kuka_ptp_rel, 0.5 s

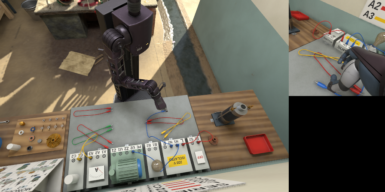R joints -2 6 -16 122 -5 -77 49, 436 -77 129, 16 34 -93, 92 -40 1, 20, tips 14 17 90, 14 63 92, 6 37 62, -8 34 56, -18 33 50. Torso joints 787. Base. Camera 598 -461 1026, -31 33 -89, 68 73 3

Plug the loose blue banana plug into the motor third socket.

PTP_REL {A1 -0.24, A2 6.32, A3 -9.79, A4 -15.75, A5 -5.81, A6 15.40, A7 16.89}
GRIP(21.0)
